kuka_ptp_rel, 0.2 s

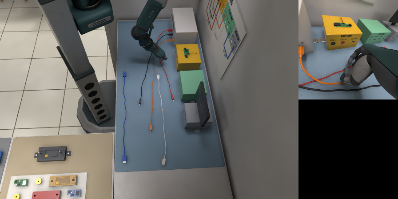R joints 40 72 132 -57 42, 345 -197 38, 32 26 -91, 29 -94 -17, 10, tips 18 29 106, 18 64 108, 6 43 75. Torso joints 847. Base. Camera -171 -873 1076, 26 39 -88, 85 -53 1

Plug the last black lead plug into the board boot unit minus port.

PTP_REL {A1 1.99, A2 -0.05, A3 -0.60, A4 -0.57, A5 -16.37}
GRIP(9.7)
